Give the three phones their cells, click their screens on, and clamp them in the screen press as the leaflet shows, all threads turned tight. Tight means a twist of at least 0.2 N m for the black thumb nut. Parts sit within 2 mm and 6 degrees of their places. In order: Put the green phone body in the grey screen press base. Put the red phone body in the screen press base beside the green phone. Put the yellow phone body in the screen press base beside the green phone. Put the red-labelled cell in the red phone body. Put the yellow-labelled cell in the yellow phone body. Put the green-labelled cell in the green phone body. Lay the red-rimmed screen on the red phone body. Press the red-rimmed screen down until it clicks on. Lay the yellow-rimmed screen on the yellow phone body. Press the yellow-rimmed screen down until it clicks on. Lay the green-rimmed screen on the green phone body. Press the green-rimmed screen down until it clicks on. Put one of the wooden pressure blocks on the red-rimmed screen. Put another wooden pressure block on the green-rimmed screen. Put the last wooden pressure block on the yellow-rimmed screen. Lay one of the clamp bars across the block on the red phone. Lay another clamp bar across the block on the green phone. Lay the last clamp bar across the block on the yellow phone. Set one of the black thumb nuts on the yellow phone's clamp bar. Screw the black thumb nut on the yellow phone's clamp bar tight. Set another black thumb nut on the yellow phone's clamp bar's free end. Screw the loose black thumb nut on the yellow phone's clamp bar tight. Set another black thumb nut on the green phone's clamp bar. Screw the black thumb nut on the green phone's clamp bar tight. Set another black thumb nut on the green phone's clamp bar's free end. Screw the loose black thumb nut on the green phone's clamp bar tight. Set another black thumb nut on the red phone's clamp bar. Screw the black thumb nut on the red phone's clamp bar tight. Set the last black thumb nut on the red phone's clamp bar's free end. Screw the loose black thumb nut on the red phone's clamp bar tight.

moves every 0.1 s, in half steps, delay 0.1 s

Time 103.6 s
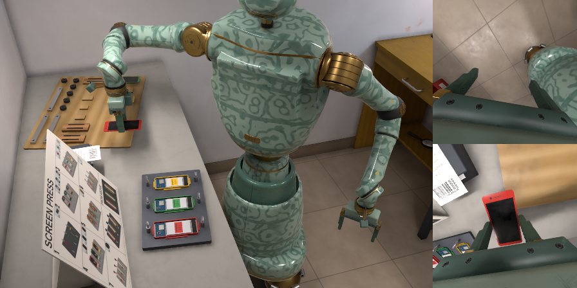C538 R424710547501600500493500600057e418660620 L631807512499600499413500549110e651699558

R536498405
R543498391500496500500e487530374
R551500386500496500500e489500373
R556498385e496482373
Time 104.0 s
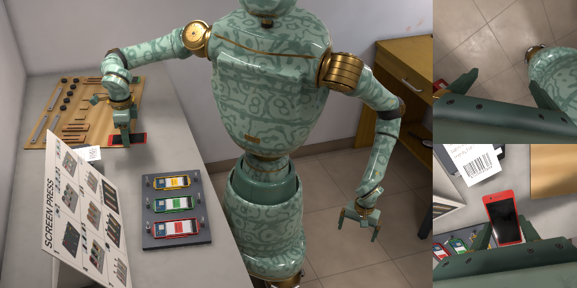C538 R432710526500600500490500600057e416675598 L631807512499600499413500549110e651699558

R558498386500498500500e506478376
R560500385e519486378
R564502387498498499500e528486381
R567502389e542492386
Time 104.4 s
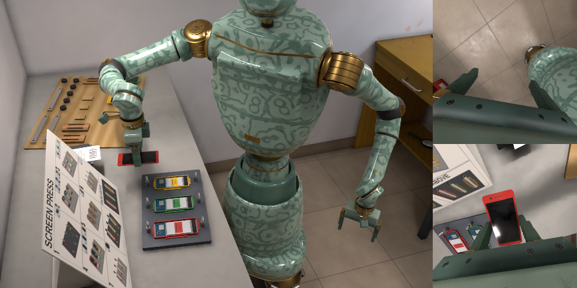C538 R445710502500600501489499599057e418671570 L631807512499600499413500549110e651699558

R567504389496498500500e555502391
R567510389e566510395
R567516389498498499500e578512399
R567526390e590516406
